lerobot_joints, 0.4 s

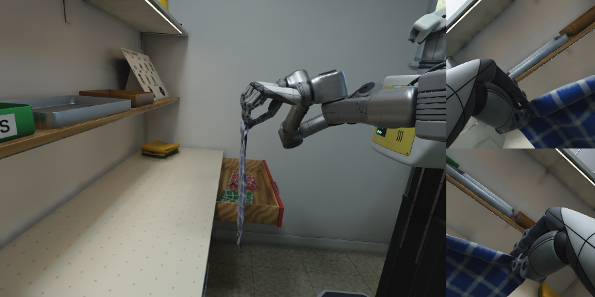R joints 46 27 -34 133 -1 -103 50, 630 -124 1220, 55 0 -84, 84 1 55, 0, tips 17 40 134, 25 55 135, 6 56 135, -12 51 132. L joints 73 65 -75 138 14 -86 97, 630 161 1208, 55 0 -84, -84 -1 -55, 0, tips 18 -44 133, 24 -59 135, 6 -60 134, -11 -56 131. Torso joints 797. Base. Camera 684 870 1313, 2 -96 -26, -100 -4 7
{"right_j1.pos": 46.4, "right_j2.pos": 26.7, "right_j3.pos": -33.8, "right_j4.pos": 132.6, "right_j5.pos": -1.5, "right_j6.pos": -103.2, "right_j7.pos": 50.0, "right_grip.pos": 0, "right_thumb_x.pos": 16.9, "right_thumb_y.pos": 40.5, "right_thumb_z.pos": 134.0, "right_index_x.pos": 24.9, "right_index_y.pos": 55.2, "right_index_z.pos": 135.5, "right_middle_x.pos": 6.1, "right_middle_y.pos": 55.6, "right_middle_z.pos": 135.0, "right_ring_x.pos": -11.5, "right_ring_y.pos": 51.2, "right_ring_z.pos": 131.6, "left_j1.pos": 72.8, "left_j2.pos": 65.0, "left_j3.pos": -75.1, "left_j4.pos": 138.3, "left_j5.pos": 13.6, "left_j6.pos": -86.4, "left_j7.pos": 96.5, "left_grip.pos": 0, "left_thumb_x.pos": 17.5, "left_thumb_y.pos": -43.6, "left_thumb_z.pos": 132.6, "left_index_x.pos": 24.1, "left_index_y.pos": -58.7, "left_index_z.pos": 134.6, "left_middle_x.pos": 6.1, "left_middle_y.pos": -59.8, "left_middle_z.pos": 134.5, "left_ring_x.pos": -11.4, "left_ring_y.pos": -55.9, "left_ring_z.pos": 131.3, "t1.pos": 797.1, "forward.pos": 0.0, "left.pos": 0.0, "turn_left.pos": 0.0}

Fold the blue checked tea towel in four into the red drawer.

{"right_j1.pos": 44.0, "right_j2.pos": 26.7, "right_j3.pos": -34.6, "right_j4.pos": 129.0, "right_j5.pos": -2.3, "right_j6.pos": -98.9, "right_j7.pos": 50.5, "right_grip.pos": 0, "right_thumb_x.pos": 17.9, "right_thumb_y.pos": 51.4, "right_thumb_z.pos": 131.0, "right_index_x.pos": 23.4, "right_index_y.pos": 48.4, "right_index_z.pos": 132.6, "right_middle_x.pos": 5.9, "right_middle_y.pos": 51.7, "right_middle_z.pos": 133.1, "right_ring_x.pos": -11.5, "right_ring_y.pos": 51.2, "right_ring_z.pos": 131.6, "left_j1.pos": 71.3, "left_j2.pos": 63.8, "left_j3.pos": -77.0, "left_j4.pos": 134.6, "left_j5.pos": 11.9, "left_j6.pos": -83.1, "left_j7.pos": 97.1, "left_grip.pos": 0, "left_thumb_x.pos": 17.6, "left_thumb_y.pos": -49.6, "left_thumb_z.pos": 130.5, "left_index_x.pos": 23.3, "left_index_y.pos": -54.6, "left_index_z.pos": 132.9, "left_middle_x.pos": 6.1, "left_middle_y.pos": -58.3, "left_middle_z.pos": 133.8, "left_ring_x.pos": -11.4, "left_ring_y.pos": -56.5, "left_ring_z.pos": 131.3, "t1.pos": 798.4, "forward.pos": -0.2, "left.pos": -0.2, "turn_left.pos": 0.0}
